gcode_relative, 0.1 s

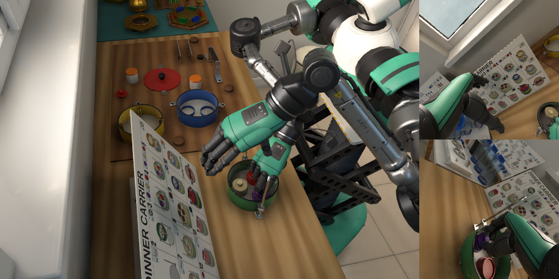R 389 251 61, 20 2 -98, 66 74 15, 8, tips 15 34 124, 24 57 125, 6 56 125, -10 43 56, -22 41 51. L 505 334 315, 0 0 -100, -100 0 0, 96, tips 15 12 123, 21 -106 124, 4 -106 125, -13 -107 122, -28 -104 102. Base. Camera 646 716 802, -15 -66 -74, -98 19 2

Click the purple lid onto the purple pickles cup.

T1 G91 G1 X-1.0 Y0.0 Z-0.4 A0.0 B0.0 C0.0 S0.0
